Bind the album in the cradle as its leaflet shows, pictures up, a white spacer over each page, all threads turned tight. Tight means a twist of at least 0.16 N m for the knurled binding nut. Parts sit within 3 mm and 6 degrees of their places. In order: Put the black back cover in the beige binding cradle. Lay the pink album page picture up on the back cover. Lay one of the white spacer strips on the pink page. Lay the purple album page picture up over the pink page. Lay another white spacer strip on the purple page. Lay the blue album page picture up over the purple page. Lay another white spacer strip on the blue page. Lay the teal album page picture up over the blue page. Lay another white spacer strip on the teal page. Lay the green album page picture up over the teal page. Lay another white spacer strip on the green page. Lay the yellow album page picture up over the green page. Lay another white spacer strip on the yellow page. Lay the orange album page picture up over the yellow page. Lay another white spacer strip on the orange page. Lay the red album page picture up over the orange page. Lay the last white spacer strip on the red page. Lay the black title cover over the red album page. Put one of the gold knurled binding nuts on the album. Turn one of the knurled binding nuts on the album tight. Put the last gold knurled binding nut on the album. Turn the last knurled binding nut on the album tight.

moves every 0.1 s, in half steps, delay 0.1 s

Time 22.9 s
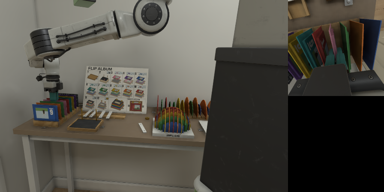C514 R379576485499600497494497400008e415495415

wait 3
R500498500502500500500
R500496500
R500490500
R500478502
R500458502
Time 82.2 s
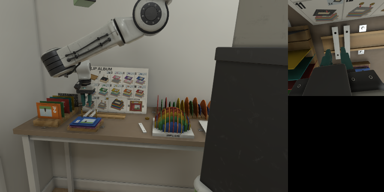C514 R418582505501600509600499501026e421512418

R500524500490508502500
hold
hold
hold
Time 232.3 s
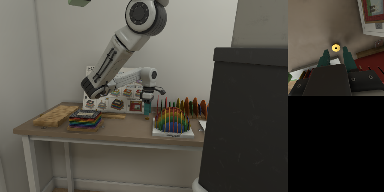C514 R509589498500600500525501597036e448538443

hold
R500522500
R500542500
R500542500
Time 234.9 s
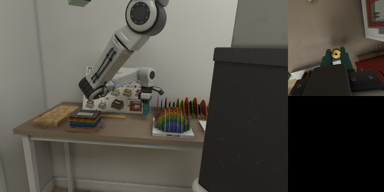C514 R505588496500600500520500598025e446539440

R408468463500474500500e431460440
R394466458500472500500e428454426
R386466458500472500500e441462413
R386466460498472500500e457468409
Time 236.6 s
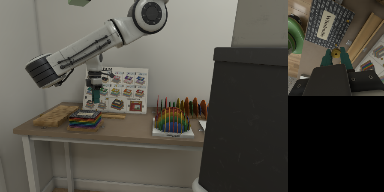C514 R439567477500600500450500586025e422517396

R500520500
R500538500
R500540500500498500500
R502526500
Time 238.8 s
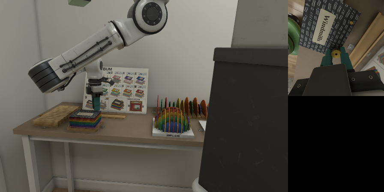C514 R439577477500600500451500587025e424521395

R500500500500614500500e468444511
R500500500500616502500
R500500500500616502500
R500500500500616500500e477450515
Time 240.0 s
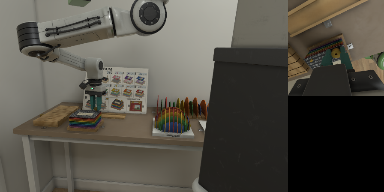C514 R439577477500600500593500462024e411493403

R500500500500616502500e492462518
R500500500500614502500
R500500500500614500500e499492504
R498500500500616500500
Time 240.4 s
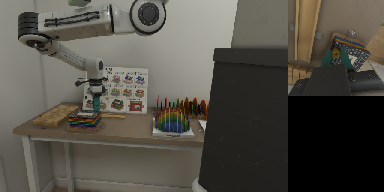C514 R439577477500600500544500410024e410486407

R498500500500616500500e501506496
R500500500500616500500e499502496
R500500500500616500500
R500500500500616500500e500500498
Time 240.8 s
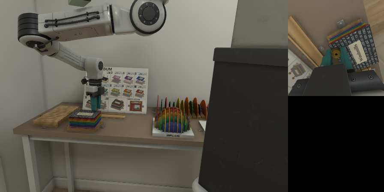C514 R439577477500600500463500407024e410486407

R500500500500614500500
R500500500500606500500e499500496
R500500500500570500500
hold
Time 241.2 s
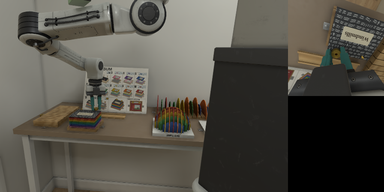C514 R439577477500600500405500469024e410485407

hold
R502500500500500500500
hold
R502500500500500500510
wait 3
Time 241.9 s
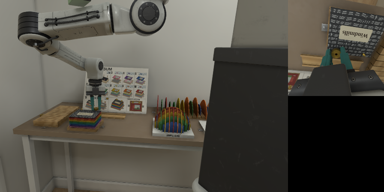C514 R439577477500600500403500474024e409485407

hold
hold
R498498500500476500500
R498498500500432500500
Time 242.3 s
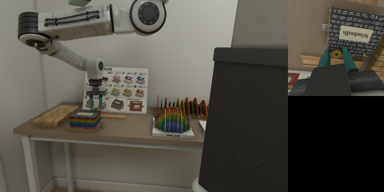C514 R439578477500600500404500473034e410485407

R500500500500398500500
R502500500500388500500
R500500500500386500500
R500500500500386500500
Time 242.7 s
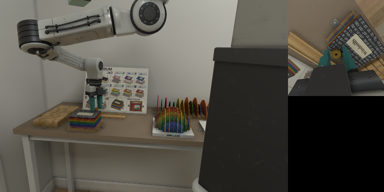C514 R439577477500600500444500417034e411491404

R500500500500384500500
R500498500500384500500
R500500500500386502500
R500500498498386500500
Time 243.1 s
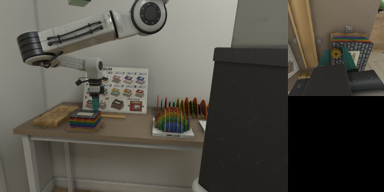C514 R439577477501600500524500403034e413500400

R502500500500386500500e518542488
R500500500500386500500
R500500500500386500500
R500500500500386500500
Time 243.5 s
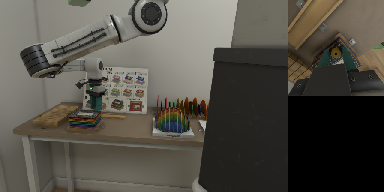C514 R439577477500600500588500452034e417509397

R500498500498386500500
R502498500498386500500e528546496
R502500500500386500500
R500500500500386500500
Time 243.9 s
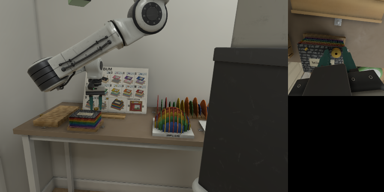C514 R439577477500600500595500531034e423520395

R500500500500384500500
R500500500500384500500e540552503
R500500500500386500500e525532503
R500500500498386500500e513514503
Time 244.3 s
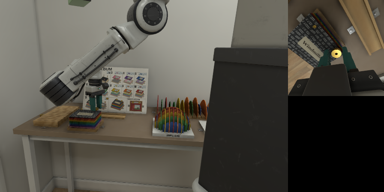C514 R439577477500600500540499591034e432531395

R500500500498386500500e500500502
R500500500500386500500e500500500
R500498500500386502500e500502500
R502498500500386500500e502502500
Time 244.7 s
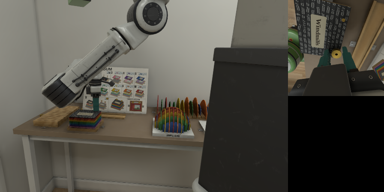C514 R439578477500600500461500592034e433533395

R500500500500410500500e502502500
R500500500500454500500
R500500500500486500500
hold
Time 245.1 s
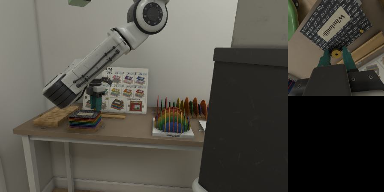C514 R439578477500600500421500561034e434533395

R500498500500500500481
hold
hold
R500500500
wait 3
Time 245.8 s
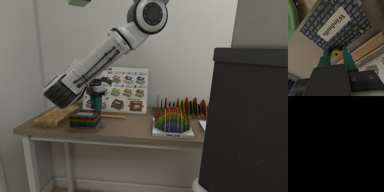C514 R439577477500600500420500560034e434534395

hold
hold
hold
R500500500500524500500
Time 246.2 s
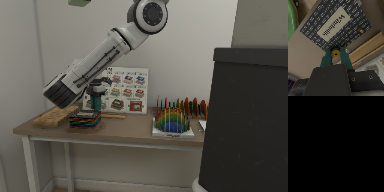C514 R439577477500600500420500560025e434534395

R500500500500568500500e470466496
R500500500500598500500
R500500500500608500500e459446499
R500500500500610500500
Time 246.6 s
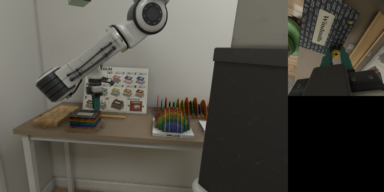C514 R439577477500600500459500591025e429528395

R502500500500612500500
R502500500500612500500e466446506
R502500500500610500500
R500500498500610500500
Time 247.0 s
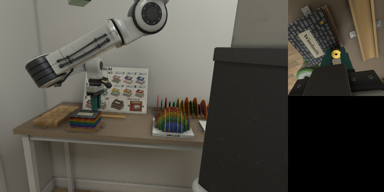C514 R439577477500600500538500593025e422517396

R500500498500612500500e474450510
R500500498500612500500
R500500500500610500500
R500500500500610500500
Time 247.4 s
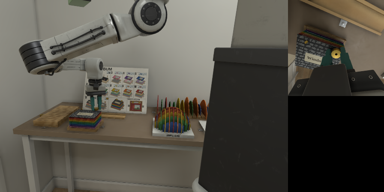C514 R439578477500600500593500538025e416507398

R500500500500610500500e483456516
R500500500500612500500
R500500500500612500500
R500500500500610500500e487458517
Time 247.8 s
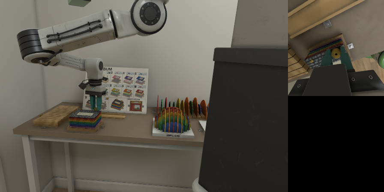C514 R439578477500600500591500460025e413498401

R500500500500610500500
R500500500500610500500
R498500500500612500500
R498500500500612500500e492462518
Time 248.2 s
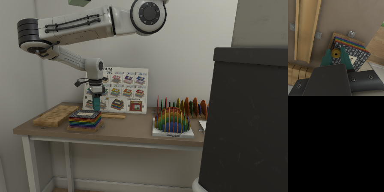C514 R439578477500600500535500406025e411490405

R500500500500610500500e496480511
R500500500500610502500e500500500
R502500500500612500500
R500500500500612500500e500502498
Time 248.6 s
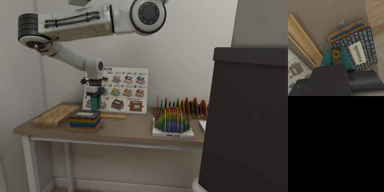C514 R439578477500600500458500409025e410486407

R500500500500612500500
R500500500500610500500e498494502
R500500500500610500500e499492504
R500500500500588500500
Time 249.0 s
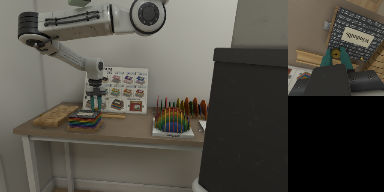C514 R439578477500600500405500467025e409485407

R502500500500546500500
hold
hold
hold
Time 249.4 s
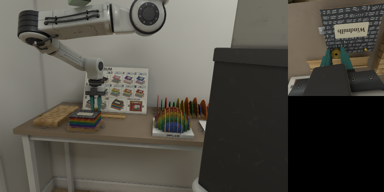C514 R439578477500600500400500497025e409484408

R500500500500500500510
R500500500500500500509
hold
hold
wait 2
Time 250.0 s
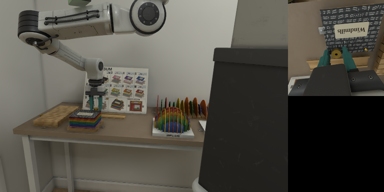C514 R439578477500600500400500497034e409484408

R500498500500476500500
R500498500500434500500
R500500500500402500500
R500500500500390500500
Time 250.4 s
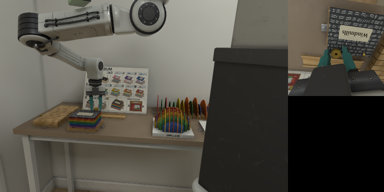C514 R439578477500600500406500467034e410486407

R500500500500388500500
R502500500500388500500e509534484
R500500500500390500500
R500500500500390500500
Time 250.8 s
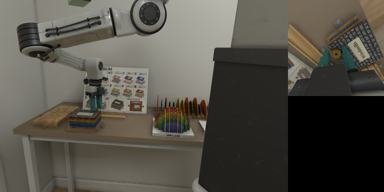C514 R439578477500600500458500409034e411493403

R500500500500390500500
R502498500500390500500e513538487
R500498498500388500500
R500500500498388500500
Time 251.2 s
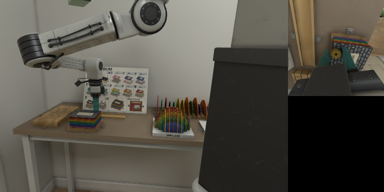C514 R439578477500600500535500406034e414501400

R500500500498390500500
R500500500500390500500e520540489
R500500500500390502500
R502500500500390500500
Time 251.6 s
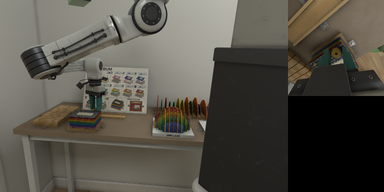C514 R439578477500600500592500460034e418510397

R502500500500390500500
R500498500500388500500
R500500502500388500500e532548497
R500500500500390500500
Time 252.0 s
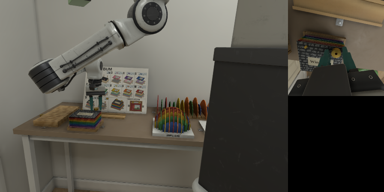C514 R439578477500600500592500539034e424521395

R502500500498390500500e527538500
R500500500500390500500e517522502
R500500500500390500500e504506501
R500498500500390500500e498498500
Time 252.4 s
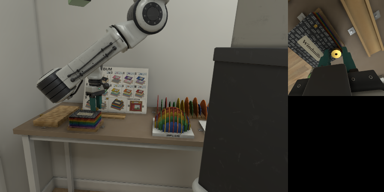C514 R439578477500600500537500593034e430529395

R500498500500388500500e498498500
R500500500500388500500e502502500
R502500500500390500500e502502500
R500500500500390500500e513518501
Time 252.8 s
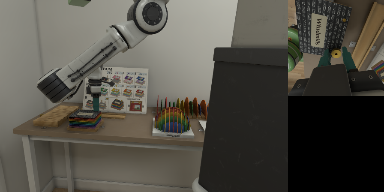C514 R439578477500600500459500591034e430529395

R500500500500414500500
R500500500500454500500
hold
hold
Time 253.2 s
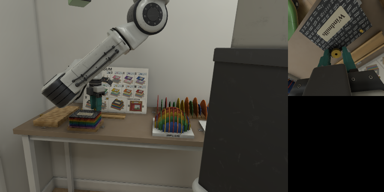C514 R439578477500600500420500560034e433533395

R500500500500502500482
hold
hold
hold
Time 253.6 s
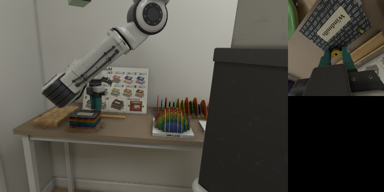C514 R439578477500600500421500561027e433533395

hold
hold
R500498500500524500500
R500498500500566500500e470464496
